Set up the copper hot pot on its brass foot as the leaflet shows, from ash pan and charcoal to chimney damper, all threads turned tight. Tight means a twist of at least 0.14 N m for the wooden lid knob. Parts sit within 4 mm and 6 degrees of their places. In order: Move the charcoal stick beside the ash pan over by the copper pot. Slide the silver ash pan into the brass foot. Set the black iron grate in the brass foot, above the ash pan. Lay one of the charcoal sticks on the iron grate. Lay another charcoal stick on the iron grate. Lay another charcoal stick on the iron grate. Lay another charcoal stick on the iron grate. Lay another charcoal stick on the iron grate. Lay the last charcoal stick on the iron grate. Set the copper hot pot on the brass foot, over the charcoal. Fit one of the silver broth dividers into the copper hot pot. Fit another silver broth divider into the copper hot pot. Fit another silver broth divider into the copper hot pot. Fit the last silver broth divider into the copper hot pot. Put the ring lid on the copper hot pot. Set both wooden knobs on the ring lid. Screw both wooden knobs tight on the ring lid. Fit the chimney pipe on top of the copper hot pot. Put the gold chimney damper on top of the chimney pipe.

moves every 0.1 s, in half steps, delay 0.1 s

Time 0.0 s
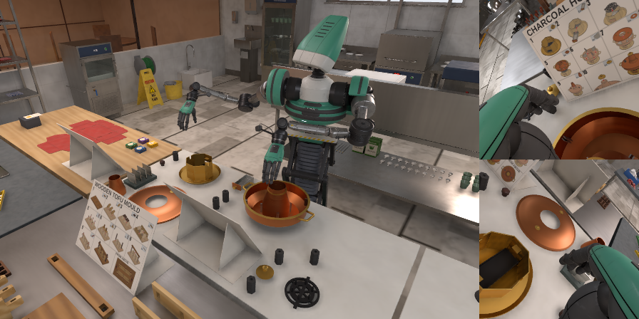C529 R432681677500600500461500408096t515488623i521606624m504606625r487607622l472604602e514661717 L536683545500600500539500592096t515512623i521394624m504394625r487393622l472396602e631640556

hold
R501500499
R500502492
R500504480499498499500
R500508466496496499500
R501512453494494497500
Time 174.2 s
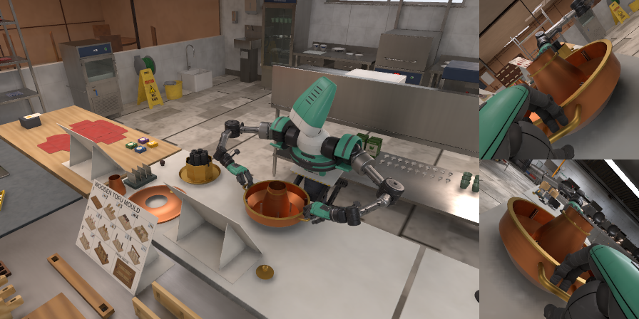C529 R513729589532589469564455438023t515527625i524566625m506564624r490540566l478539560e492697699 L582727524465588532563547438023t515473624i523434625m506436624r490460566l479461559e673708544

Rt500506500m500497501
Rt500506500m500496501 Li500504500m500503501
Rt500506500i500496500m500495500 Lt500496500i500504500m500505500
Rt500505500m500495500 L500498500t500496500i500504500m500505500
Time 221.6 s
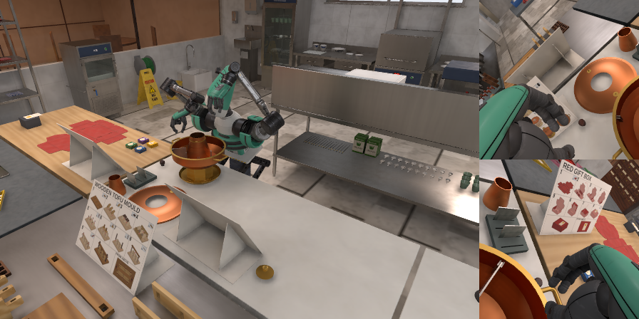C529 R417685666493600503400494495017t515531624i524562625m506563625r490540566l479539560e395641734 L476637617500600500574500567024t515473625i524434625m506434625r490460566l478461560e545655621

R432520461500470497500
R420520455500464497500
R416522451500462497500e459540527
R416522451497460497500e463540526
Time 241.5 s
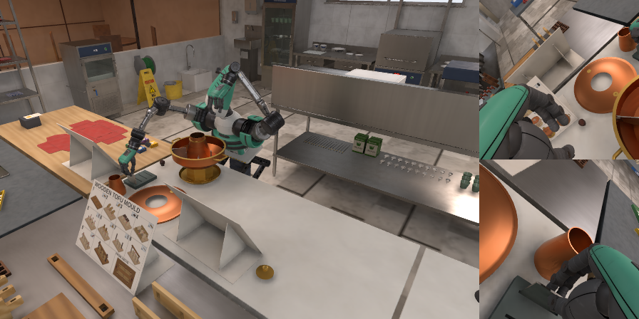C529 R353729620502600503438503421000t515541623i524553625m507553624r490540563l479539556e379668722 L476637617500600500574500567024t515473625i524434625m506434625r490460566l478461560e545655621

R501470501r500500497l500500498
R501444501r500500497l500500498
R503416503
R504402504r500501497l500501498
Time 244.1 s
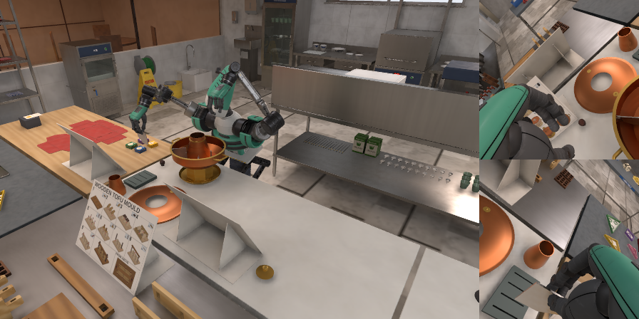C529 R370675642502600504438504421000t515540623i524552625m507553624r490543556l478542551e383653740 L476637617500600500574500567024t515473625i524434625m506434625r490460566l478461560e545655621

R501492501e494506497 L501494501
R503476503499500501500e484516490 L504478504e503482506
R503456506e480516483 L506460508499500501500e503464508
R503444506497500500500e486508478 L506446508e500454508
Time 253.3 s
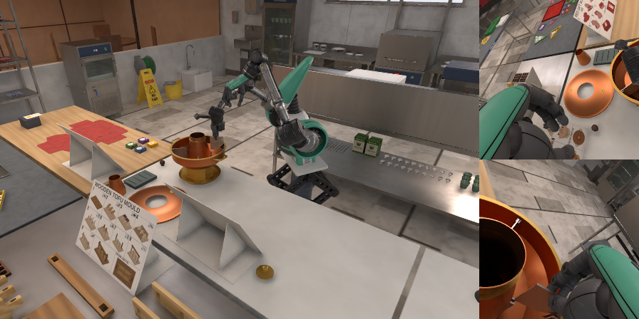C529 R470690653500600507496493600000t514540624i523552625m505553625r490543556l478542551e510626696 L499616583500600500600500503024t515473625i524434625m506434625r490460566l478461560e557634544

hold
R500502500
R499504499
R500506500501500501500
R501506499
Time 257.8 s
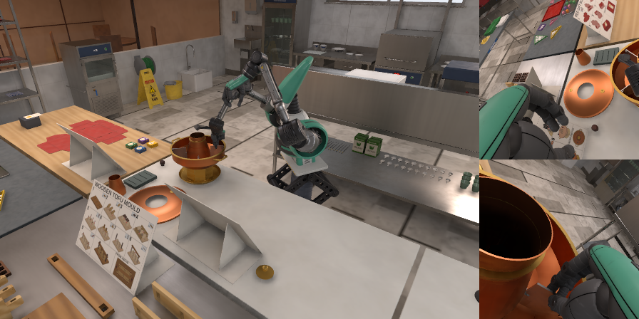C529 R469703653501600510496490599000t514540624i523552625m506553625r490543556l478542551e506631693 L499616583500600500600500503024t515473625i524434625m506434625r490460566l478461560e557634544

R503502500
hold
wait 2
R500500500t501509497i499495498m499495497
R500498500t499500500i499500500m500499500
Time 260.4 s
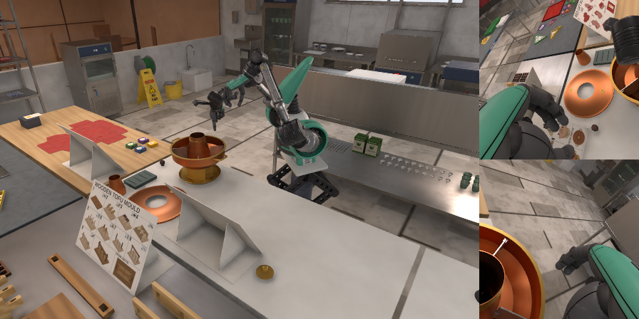C529 R470670653501600510496490599081t515499624i524594625m507595625r490540566l479540559e521616689 L499616583500600500600500503024t515473625i524434625m506434625r490460566l478461560e557634544

hold
B500499502
B501495509
B503489518
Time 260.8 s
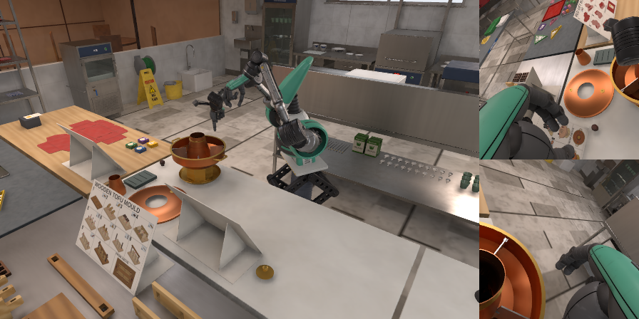C529 R470670652501600510496490599081t515499624i524594625m507595625r490540566l479540559e521616689 L500616582500600500600500504024t515473625i524434625m506434625r490460566l478461560e557634544

B504482528
B506476537
B507470547
B509465555
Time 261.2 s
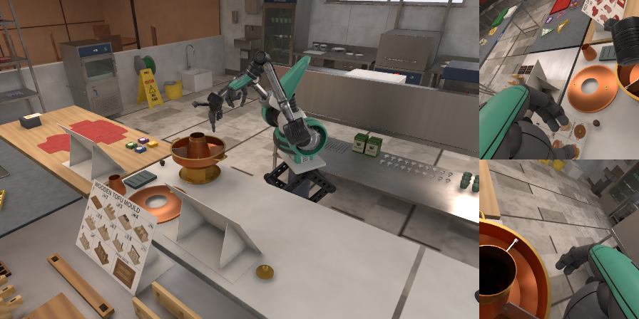C529 R467670649500600510487490599081t515499624i524594625m507595625r490540566l479540559e515616690 L503616582500600500599500513024t515473625i524434625m506434625r490460566l478461560e563634548

R499500501 B510461563
B512457569
B513454575
B514451579
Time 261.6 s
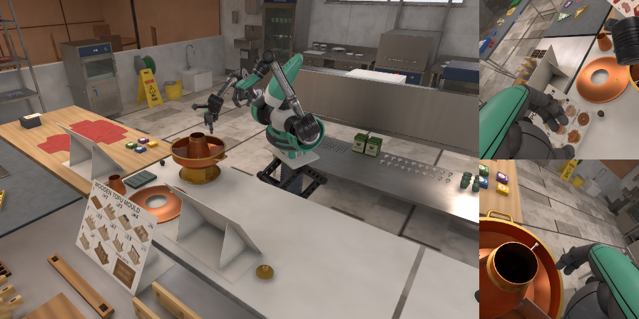C529 R462670640498600509466490594081t515499624i524594625m507595625r490540566l479540559e499616690 L511616582500600500594500533024t515473625i524434625m506434625r490460566l478461560e577634562

B515448583
B516447585
B516446586
B516447586
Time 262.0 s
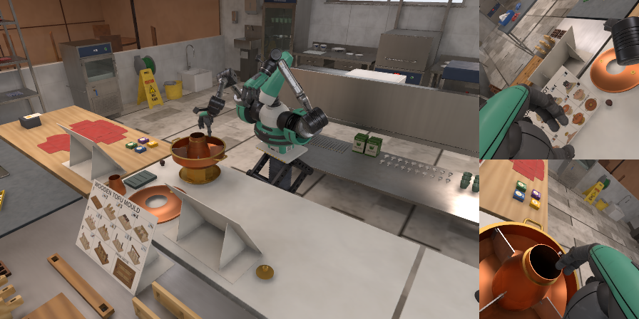C529 R458670630496600509447490585081t515499624i524594625m507595625r490540566l479540559e486616688 L518616584500600500585500552024t515473625i524434625m506434625r490460566l478461560e586634576

B515448585
B515450582
B513451577
B512454572
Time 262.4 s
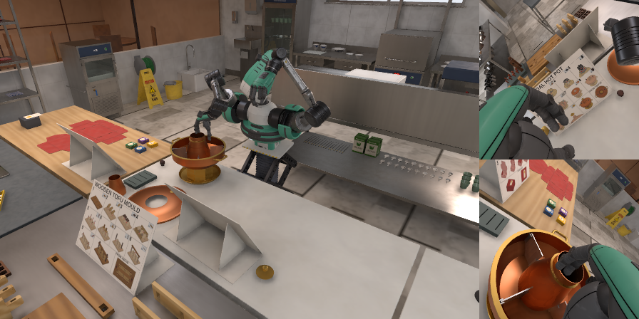C529 R457670618494600507429490570081t515499624i524594625m507595625r490540566l479540559e470616681 L526616588500600500570500571024t515473625i524434625m506434625r490460566l478461560e594634596

B511458567
B511463560
B509468552
B507473543
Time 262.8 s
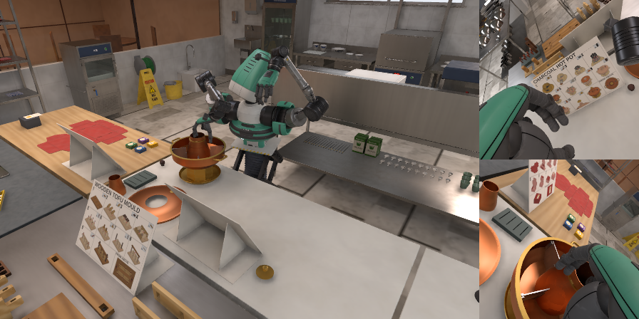C529 R457670609493600506417491555081t515499624i524594625m507595625r490540566l479540559e459616673 L531616592500600500556500583024t515473625i524434625m506434625r490460566l478461560e597634614

B505479534
B503485524
B502491514
hold
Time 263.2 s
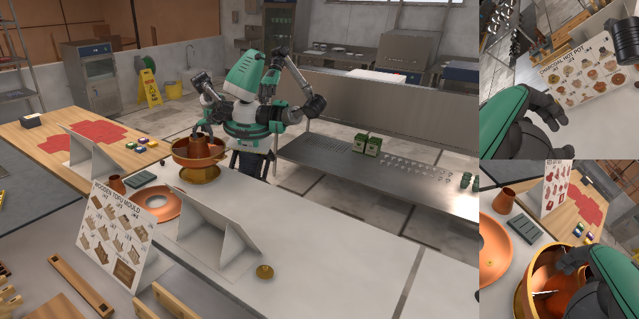C529 R458670605492600506413491548081t515499624i524594625m507595625r490540566l479540559e454616667 L533616594500600500548500587024t515473625i524434625m506434625r490460566l478461560e597634623

hold
hold
hold
hold
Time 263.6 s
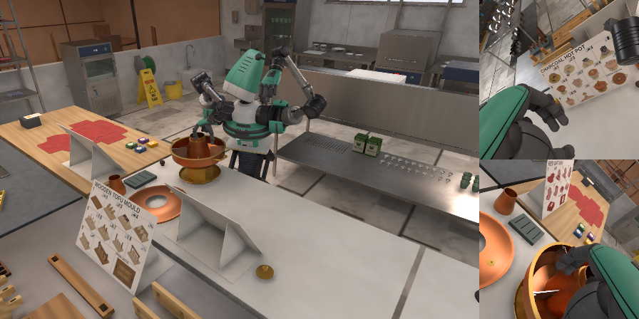C529 R459670604492600506412490547081t515499624i524594625m507595625r490540566l479540559e453616667 L534616594500600500548500588024t515473625i524434625m506434625r490460566l478461560e597634624

hold
hold
hold
hold
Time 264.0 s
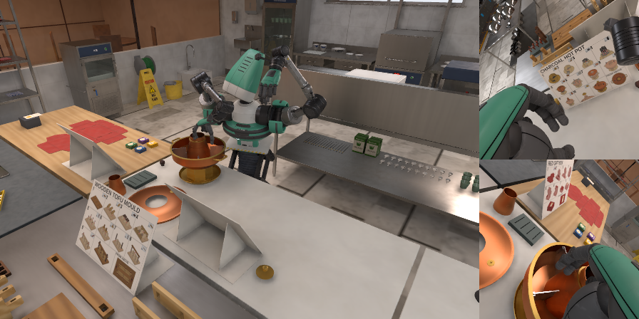C529 R458670604492600506412490547081t515499624i524594625m507595625r490540566l479540559e453616667 L534616594500600500548500588024t515473625i524434625m506434625r490460566l478461560e597634624

R500510500e497510497 L499510499e499510496
R499528499e496526493 L499528496e497528492
R499546496501500499500e493540490 L499544493501500499500e498542490
R499546496e493542493 L500546494e500544492
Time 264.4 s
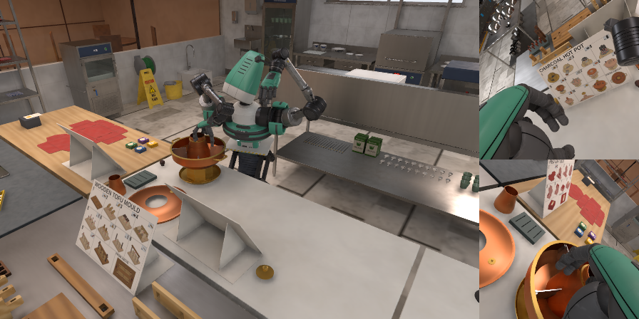C529 R458674604492600506412490547081t515499624i524594625m507595625r490540566l479540559e452618666 L534620594500600500548500588024t515473625i524434625m506434625r490460566l478461560e597637623

R500534500500500500500e493536499 L500536500e501536496
R500516506e496520501 L502516510499500501500e503522500
R501498507499500501500 L503498511
hold
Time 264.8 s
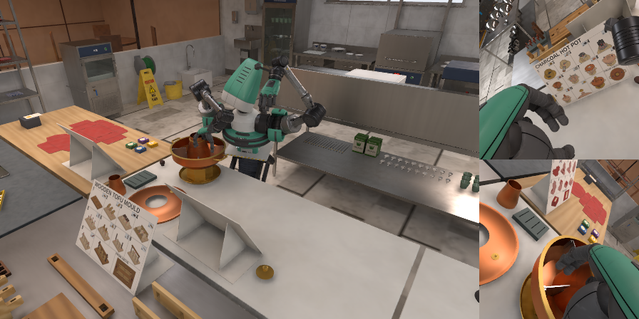C529 R458680604492600506412490547081t515499624i524594625m507595625r490540566l479540559e451626665 L534626593500600500548500588024t515473625i524434625m506434625r490460566l478461560e597645622

hold
hold
hold
R479514487500490500500e474510495
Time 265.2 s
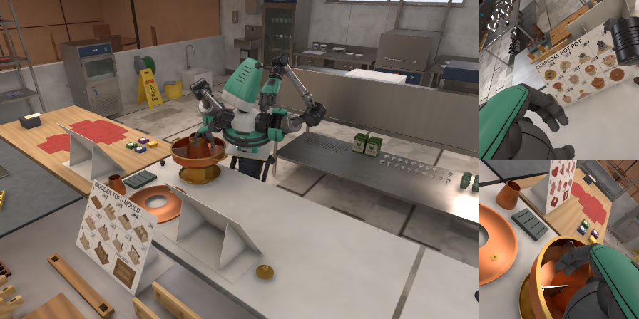C529 R459680604492600506412490547081t515499624i524594625m507595625r490540566l479540559e451625666 L534626594500600500548500588024t515473625i524434625m506434625r490460566l478461560e597644622

R457524478500478500500e453518491
R437536467500468500500e435528489
R429542458499462499500e438526495
R426546455499460499500e435528498
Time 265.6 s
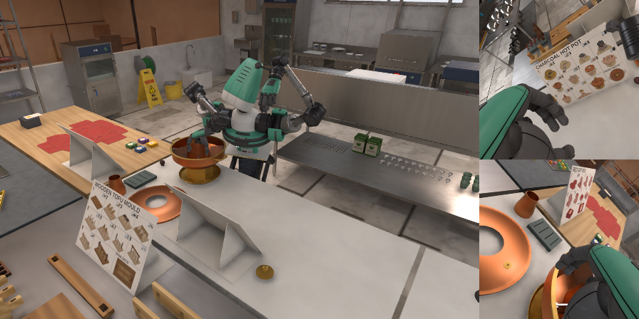C529 R449685599491600504406490532081t515499624i524594625m507595625r490540566l479540559e443628664 L534626594500600500548500588024t515473625i524434625m506434625r490460566l478461560e597644622

R425544457499460501500e435530501
R425544457499460501500
R425544457497460500500
R425544457499460499500
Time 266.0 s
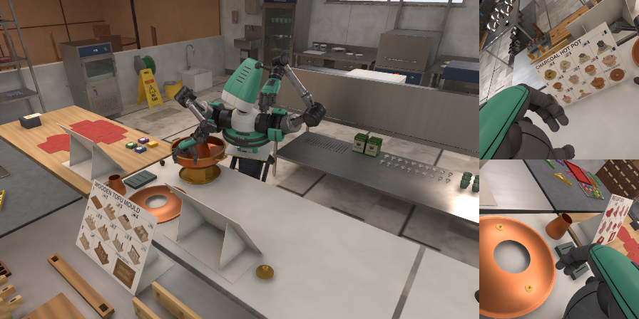C529 R434695590491600502401491504081t515499624i524594625m507595625r490540566l479540559e430635664 L534626594500600500548500588024t515473625i524434625m506434625r490460566l478461560e597644622

R425546457500458500500e436542510
R423546455499458501500e428560508
R423546455497460500500
R423544455497460500500e446550515
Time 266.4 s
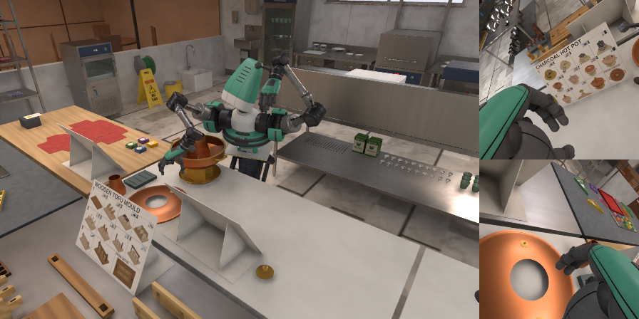C529 R418704580491600500403492476081t515499624i524594625m507595625r490540566l479540559e418643666 L534626594500600500548500588024t515473625i524434625m506434625r490460566l478461560e597644622

R423544455497460500500e452550515
R422544457497460500500
R422546457497460500500
R423548455497460500500
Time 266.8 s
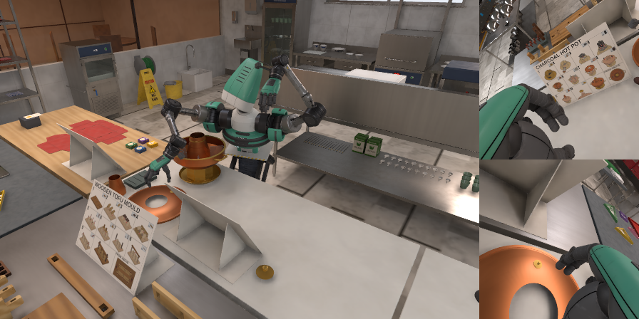C529 R403714571493600497414492450081t515499624i524594625m507595625r490540566l479540559e408653668 L534626594500600500548500588024t515473625i524434625m506434625r490460566l478461560e597644622

R423554455497460500500
R427560457497462500500
R436564462497466500500
R456562474497476500500
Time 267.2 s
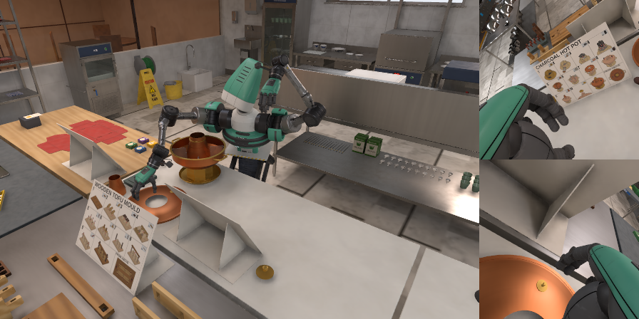C529 R388725562494600495431492428081t515499624i524594625m507595625r490540566l479540559e404663668 L534626594500600500548500588024t515473625i524434625m506434625r490460566l478461560e597644622

R474556486497486500500e500530492
R491534494e503510494
R499512499e501502499
R501498499
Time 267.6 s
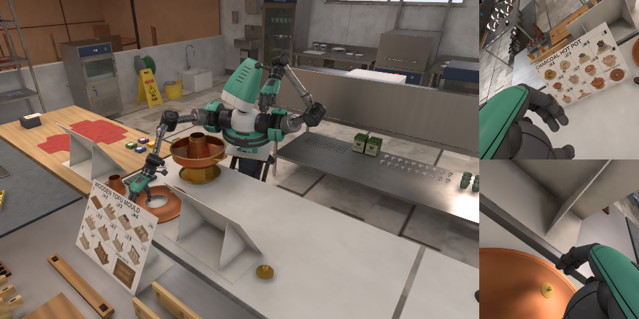C529 R383735560495600494438492422081t515499624i524594625m507595625r490540566l479540559e404670665 L534626594500600500548500588024t515473625i524434625m506434625r490460566l478461560e597644622

hold
hold
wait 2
R499498499
hold
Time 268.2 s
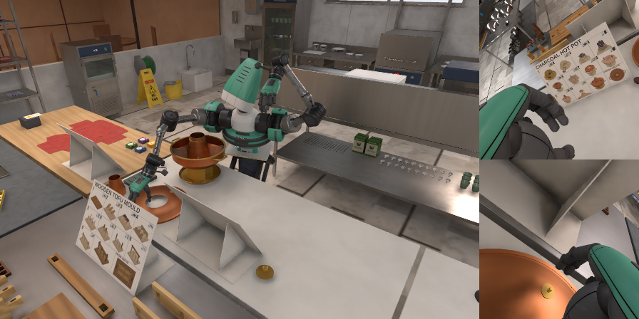C529 R383735560495600493438492422081t515499624i524594625m507595625r490540566l479540559e404670665 L534626594500600500548500588024t515473625i524434625m506434625r490460566l478461560e597644622

hold
hold
R503514503
R506528506501498501500
R506538506
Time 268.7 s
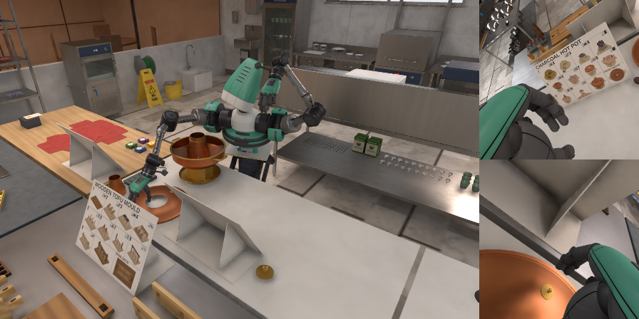C529 R383736559495600493438491422081t515499624i524594625m507595625r490540566l479540559e404670665 L534626594500600500548500588024t515473625i524434625m506434625r490460566l478461560e597644622

R501532501
R500522500
R500506500
hold
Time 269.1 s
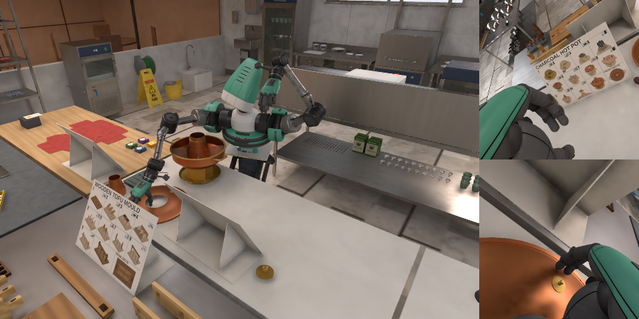C529 R383742560494600494438492422081t515499624i524594625m507595625r490540566l479540559e404673665 L534626594500600500548500588024t515473625i524434625m506434625r490460566l478461560e597644622

Rm499499500
Rt500503500i500496500m499500500
R500502500t500505500i500493500
Ri500498500
Rt500505500
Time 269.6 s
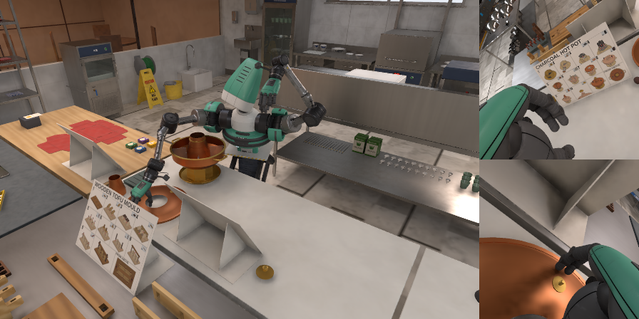C529 R384742560494600494438491422077t515502624i524592625m506596625r490540566l479540559e404673665 L534626594500600500548500588024t515473625i524434625m506434625r490460566l478461560e597644622

R501502501t500505500
Rm501500500
Rt500504500
Rt500504500
R499502501t500504500
R497502503500504500500t500504500
R494502506500508500500t500504500
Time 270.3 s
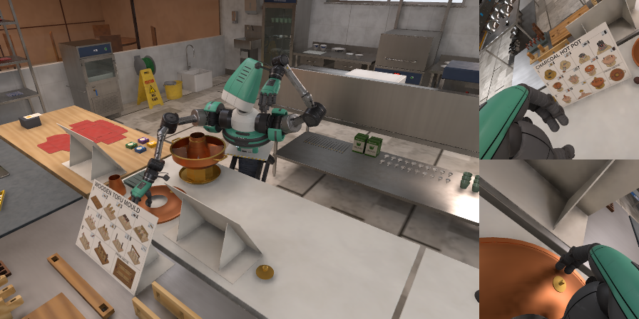C529 R384742560494600494438491422070t515510624i524593625m507597625r490540566l479540559e404673665 L534626594500600500548500588024t515473625i524434625m506434625r490460566l478461560e597644622

R492502509501516499500i499495501m500497500
R487502513501522499500t500505500i499493501m499495500r500500498l500500499e499508501
R485502516501528499500i499492501l500500498
R482504519501532499500t500507499i499492500r500500497
